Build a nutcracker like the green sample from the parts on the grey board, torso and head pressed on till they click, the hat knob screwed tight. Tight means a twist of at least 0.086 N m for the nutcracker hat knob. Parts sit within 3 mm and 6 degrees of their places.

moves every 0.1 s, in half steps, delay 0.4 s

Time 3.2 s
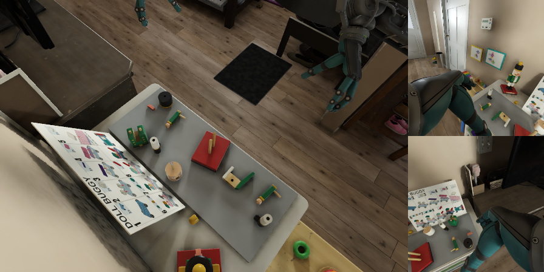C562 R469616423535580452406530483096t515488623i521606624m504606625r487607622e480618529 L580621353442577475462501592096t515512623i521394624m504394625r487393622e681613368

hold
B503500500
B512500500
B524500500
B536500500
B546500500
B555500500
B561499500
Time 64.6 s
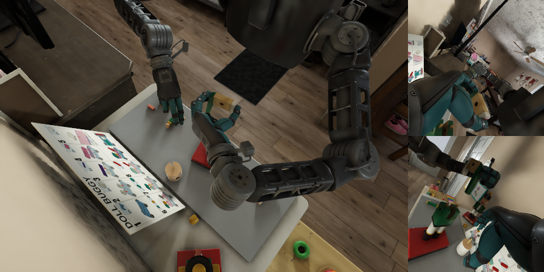C562 R480651355506595469527468409074t515502624i524591626m506591626r490540566e429623471 L512619340540521589591501459065t515495624i524416625m506414626r490457556e597636310

R479506508493474507500 L498542501
R491504504495480506500 L499532498
R494502502496484505500 L500526500
L500514500
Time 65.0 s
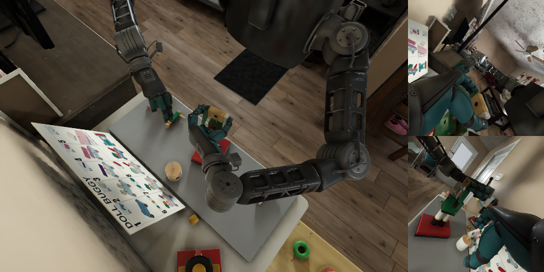C562 R470654359511593465551465422074t515502624i524591626m506591626r490540566e430623480 L511635341540520589591501459065t515495624i524416625m506414626r490457556e597643313

hold
R500500500 L500500500
R500500500500498500500
hold
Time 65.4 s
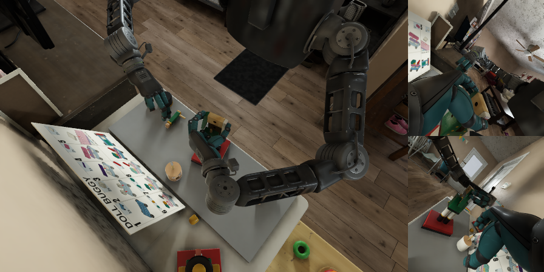C562 R467654360512592463563464431074t515502624i524591626m506591626r490540566e430626480 L511642341540520589591501459065t515495624i524416625m506414626r490457556e597645314

R500500500500500500500
hold
hold
L500502500
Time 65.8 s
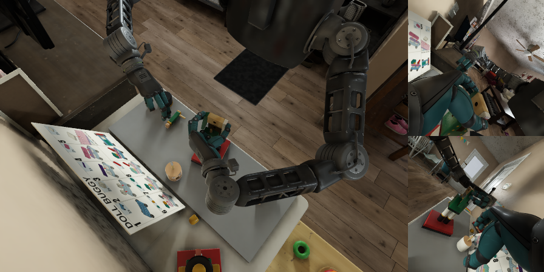C562 R467654360513592464563464431074t515502624i524591626m506591626r490540566e430626480 L511642341540521589591501459065t515495624i524416625m506414626r490457556e597645314

L498506501499500498500
L497510502498500497500
L497510502498500497500
L498510501t501470497i499515498m500513497
L500510500
L500510500
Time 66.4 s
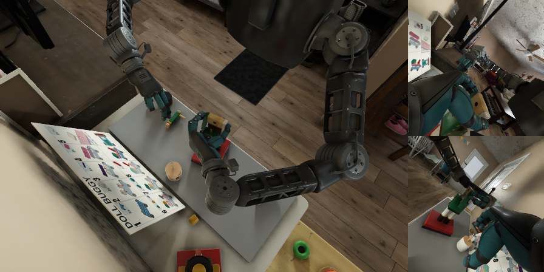C562 R467654360513592464563464431074t515502624i524591626m506591626r490540566e430626480 L511643341540521589591500459065t515495624i524416625m506414626r490457556e597645314

L500510500
L500512500
L500512500
L500512500
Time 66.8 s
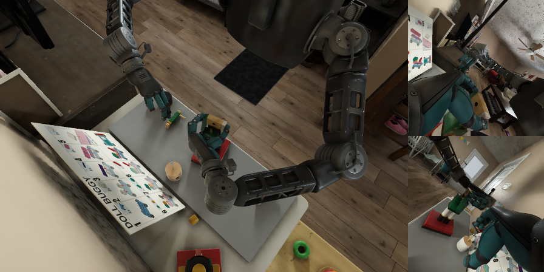C562 R467654360513592464563464431074t515502624i524591626m506591626r490540566e430626480 L510645342541521589591498459065t514495624i524417625m507414625r490457556e597646314

L499510498
L499510498
L500510500
L500512500
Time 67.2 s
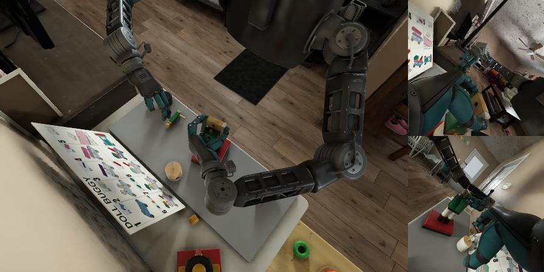C562 R467654360513592464563464431074t515502624i524591626m506591626r490540566e430626480 L510647342541521589591498459065t514495624i524417625m507414625r490457556e597647315

L498512501
L498512501
L498510501
L500510500t503470497m500513498
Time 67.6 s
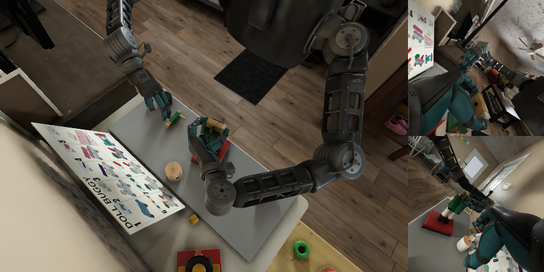C562 R467654360513592464563464431074t515502624i524591626m506591626r490540566e430626480 L510650342541521589591498459065t514495624i524417625m507414625r490457556e597648315

L500512500
L498512501
L498512501
L498510501
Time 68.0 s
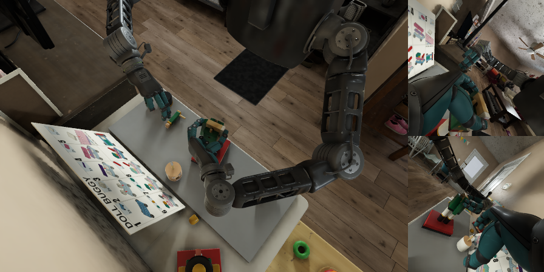C562 R467654360513592464563464431074t515502624i524591626m506591626r490540566e430626480 L510652342541521589591498459065t514495624i524417625m507414625r490457556e597649315

L500510500
L500510500
hold
L498504501
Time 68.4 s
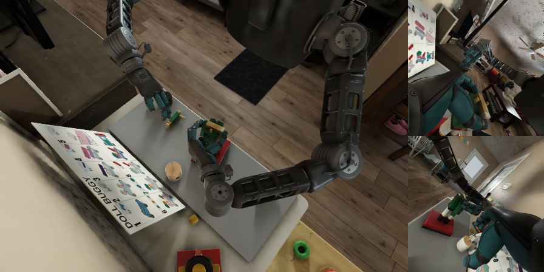C562 R467654360513592464563464431074t515502624i524591626m506591626r490540566e430626480 L510655342541521589591498459065t514495624i524417625m507414625r490457556e596649316

hold
L500504500
Le499494496
L500502500
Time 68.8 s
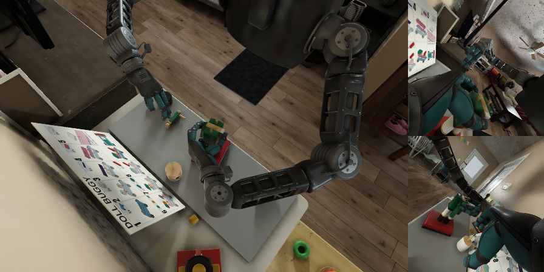C562 R467654360513592464563464431074t515502624i524591626m506591626r490540566e430626480 L510657342541521589591498459065t514495624i524417625m507414625r490457556e596650316

hold
hold
Lt502477499i499511499m500510499
Lt501492500i500504500m500503500
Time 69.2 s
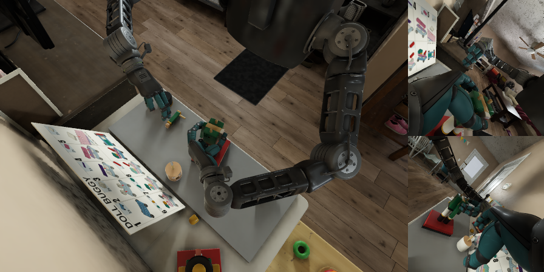C562 R467654360513592464563464431074t515502624i524591626m506591626r490540566e430626480 L510657342541521589591498459065t515495624i524417625m507414625r490457556e596650316

Lt500501500i500499500m500499500
Lt500503500i500497500m500497500
Lt500505500i500495500m500495500
Lt500509500i500486500m500490500r500502504
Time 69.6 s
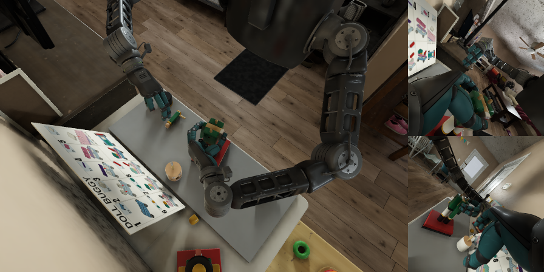C562 R467654360513592464563464431074t515502624i524591626m506591626r490540566e430626480 L510657342541521589591498459065t515496624i524416625m507414626r490457556e596650316

Lt500505500i500490500r500501505
Lt500501500m499495500r500501505
Lr500501505
Lr500501504
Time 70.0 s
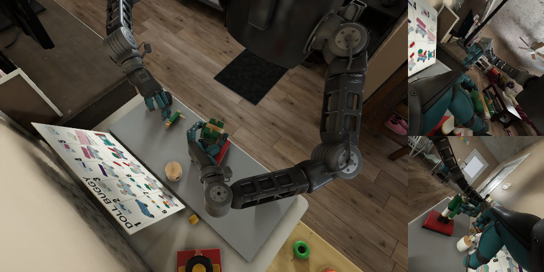C562 R467654360513592464563464431074t515502624i524591626m506591626r490540566e430626480 L510657342541521589591498459075t515501624i524411625m507410626r490457556e596650316

Lr500501504
hold
hold
R502504506505496504500t500513501i500489500m500488500 L500484493495500506500
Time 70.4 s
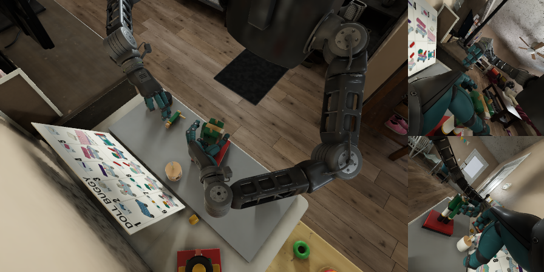C562 R467654360513592464563464431074t515502624i524591626m506591626r490540566e430626480 L510657342541521589591498459086t515504624i524403625m506403626r490459563e596650316

R502510513512492506500 L501466484489500512500
R504524519515490511500t500512500i500490500m500488500 L507454475483500517500
R505542528518488515500t500509500i500489500m500489500 L512452472479500519500
R509564538520484515500t500508500i500495500m500494500 L520454469477500523500
R510580539521482512500t500502500i500494500m500495500e500506497 L527460469475500527500
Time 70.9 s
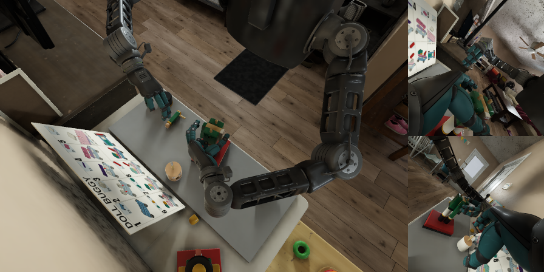C562 R467655360512593465564466431069t515505624i524588626m506588626r490540566e430626480 L510656342540523589591499459086t515503624i524403625m506403626r490460566e596649316

R508580533522484507500t500504500 L534470469473502528500
R506570525519486503500t500507498i500494499m500495498 L539480468473502528500
R505560518517488503500t500503500i500499500m500499500 L543490470475502527500
R504550512514492502500 L547498472474504526500e554480497
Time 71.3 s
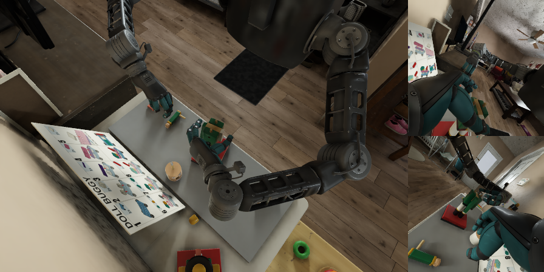C562 R468664367506597478573481434040t515519625i524574626m506573626r490540566e430626479 L512647336536541584591507458086t515503624i524403625m506403626r490460566e599644313

R502538506511494502500i500501500 L549506476474504526500
R501530502508494501500t500499500 L552510476472504527500
R501518502506496501500 L551518479472504527500
L552520481474504526500
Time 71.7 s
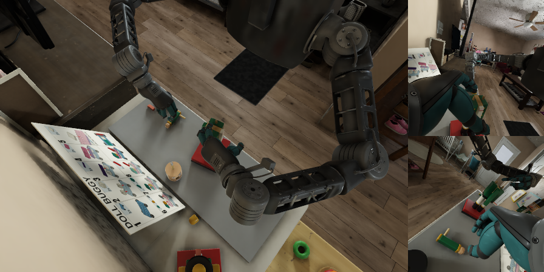C562 R470679373504600492580492441030t515525624i524570625m506569625r490540566e431629476 L519643329525563573588517455086t515503624i524403625m506403626r490460566e607640312

L551524482473504524500
L549524483473504524500
L547524487473506524500
L544524489470506523500
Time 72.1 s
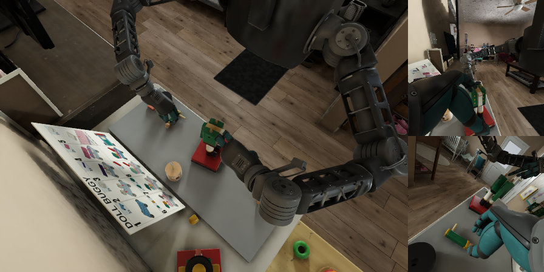C562 R470686374503600499583497444033t515523625i524571625m506571626r490540566e431631473 L530646323513580558582524448086t515503624i524403625m506403626r490460566e621637312

L538522491470506523500
L533518492472506522500
L525514494475506520500
L517508496480504517500
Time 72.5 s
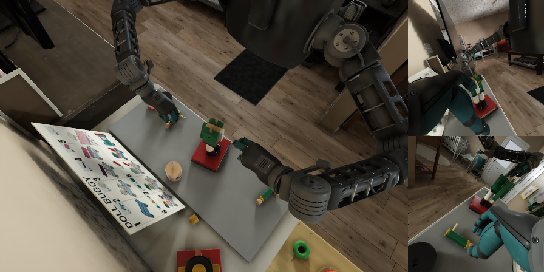C562 R470686374503600499583497444033t515523625i524571625m506571626r490540566e431631473 L540652319499592540576527441086t515503624i524403625m506403626r490460566e636633317

L510504498484502511500
L507502500487502509500
L503502500492502506500
hold
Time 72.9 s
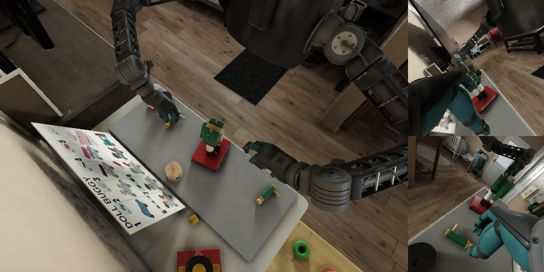C562 R470686374503600499583497444033t515523625i524571625m506571626r490540566e431631473 L546656316485597520569525432086t515503624i524403625m506403626r490460566e648626322

hold
hold
hold
R500518497
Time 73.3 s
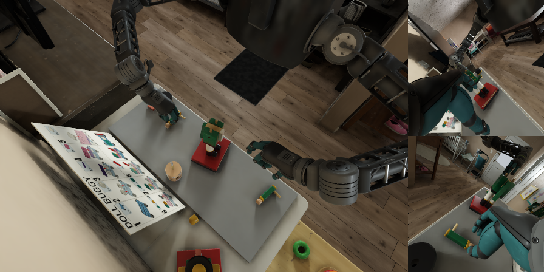C562 R470686374503600499583497444033t515523625i524571625m506571626r490540566e431631473 L548656316478597511566523428086t515503624i524403625m506403626r490460566e653621324

R500536497
R500540500
R498534501e502506499
R500528500e500502497
R499520498
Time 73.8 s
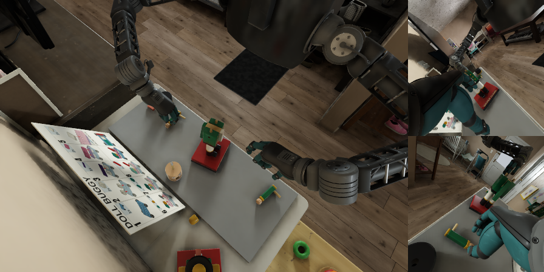C562 R470687374503600499583497444033t515523625i524571625m506571626r490540566e431631473 L547657316478597511566523428086t515503624i524403625m506403626r490460566e653621324

R500512500
hold
R500500500
Rt500506500i500495500m500494500
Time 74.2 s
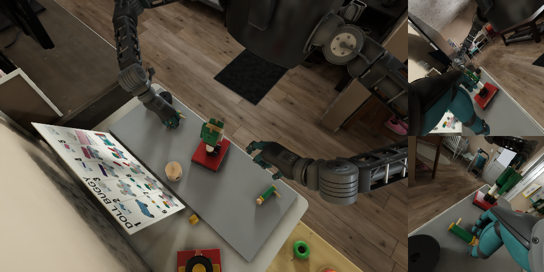C562 R470694374503600499583497444033t515523625i524571625m506571626r490540566e431633472 L547657316478597511566523428086t515503624i524403625m506403626r490460566e653621324

hold
Rt500506500i500495500m500494500
R500500500499498498500t500505500i500495500m500494500
Rt500504500i500495500m500494500
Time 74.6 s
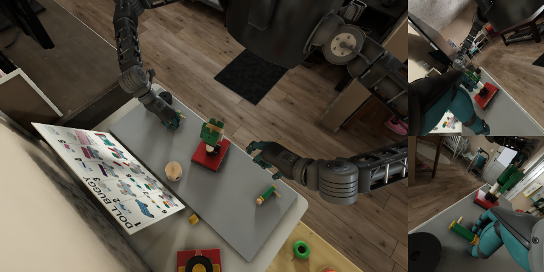C562 R470696374503600499583497444032t515523625i524570625m506570626r490540566e432634472 L547657316478597511566523428086t515503624i524403625m506403626r490460566e653621324

R500500500500500500500t500505500i500495500m500494500
Rt500500499i500495500m500499499
Rt500506498i500498499m500496498
Rt501516495i499494498m499492496r500500498
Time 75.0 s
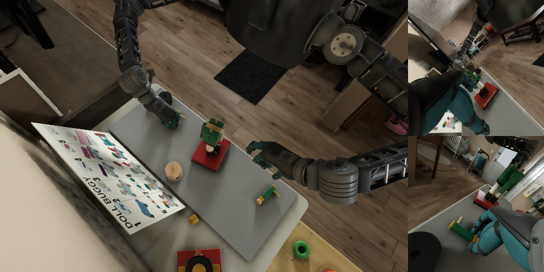C562 R470696374504600499583496445017t515530625i524563625m506562626r490540566e432634472 L548657316478597511566523428086t515503624i524403625m506403626r490460566e653621324

Rt502525491i498491496m499488495r500500497
Rt503527490i498489496m499487494r500500497
Rr500500497
Rr500500497
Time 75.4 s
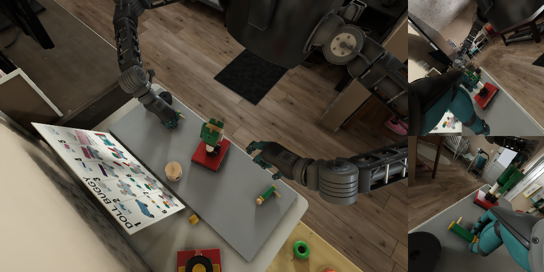C562 R470696374503600499583496444015t515531624i524560625m507560626r490540566e432634472 L548657316478597511566523428086t515503624i524403625m506403626r490460566e653621324

Rt502525490r500500497
Ri498488496r500501497
hold
R502494499500506500500r500501498
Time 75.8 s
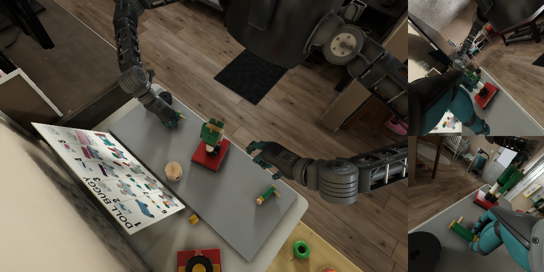C562 R470696374503600499583496444012t515533624i523560625m506560625r490540562e432634472 L548657316478597511566523428086t515503624i524403625m506403626r490460566e653621324

R504486499499510498500
R507478500499514498500r500501498
R511474502499518498500
R517468500499524498500
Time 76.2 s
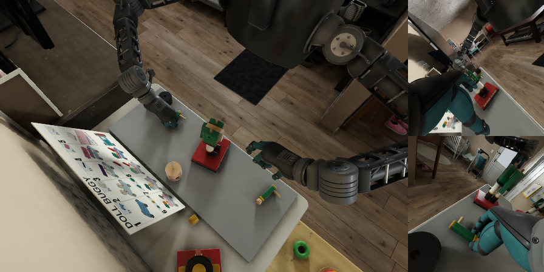C562 R470696374503600499583496444012t515533624i523560625m506560625r490541558e432634472 L548657316478597511566523428086t515503624i524403625m506403626r490460566e653621324

R523462501498530497500
R528458502494534499500
R534456503490534500500
R539456504489534498500
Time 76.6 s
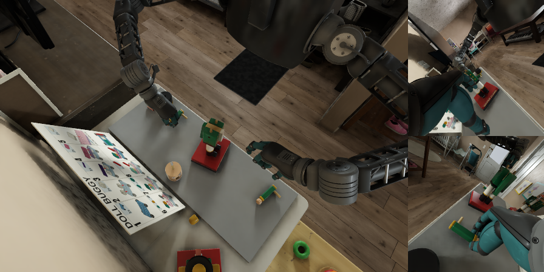C562 R472691374504600498575495435012t515533624i523561625m506560625r490542556e431632475 L547657316478597511566523428086t515503624i524403625m506403626r490460566e653621324

R543458502489534498500
R546460502491536497500
R546462502492536496500
R547462501494536495500
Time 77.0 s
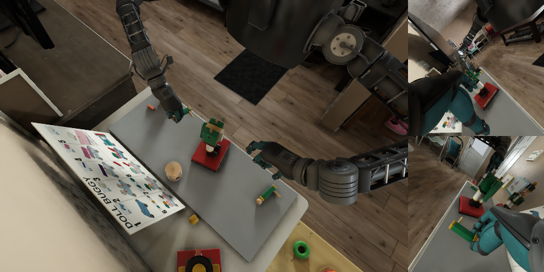C562 R478682374503600492557491418012t515533624i523561625m506560625r490542556e431629480 L547657316478597511566523428086t515503624i524403625m506403626r490460566e653621324

R548464498495536493500
R547466497499536491500e499510457
R544468496502534489500
R541470493505534487500
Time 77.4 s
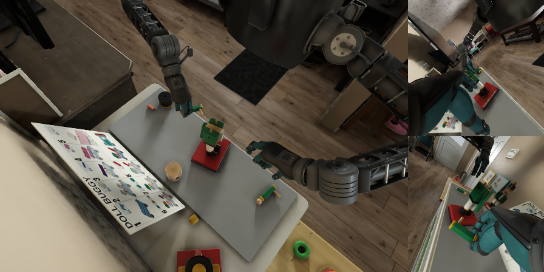C562 R488673374502599484534485407012t515533624i523561625m506560625r490542556e431628482 L548657316478597511566523428086t515503624i524403625m506403626r490460566e653621324

R539472490508534487500
R536474489511534488500
R530476491509534489500
R526480489509534489500
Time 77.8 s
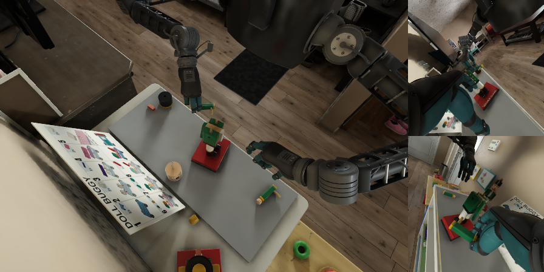C562 R498666373504598483508483402012t515533624i523561625m506560625r490542556e431631474 L547657316478597511566523428086t515503624i524403625m506403626r490460566e653621324

R522484487509532489500
R514486485507528493500
R507490485504524495500
R504494488502520496500e509494467
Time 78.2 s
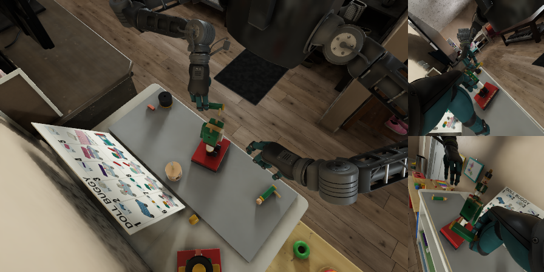C562 R505661372510599488482490402012t515533624i523561625m506560625r490542556e432633458 L548657316478597511566523428086t515503624i524403625m506403626r490460566e653621324

R503496491500516497500
R500498493502512499500
R498498494502508499500
hold
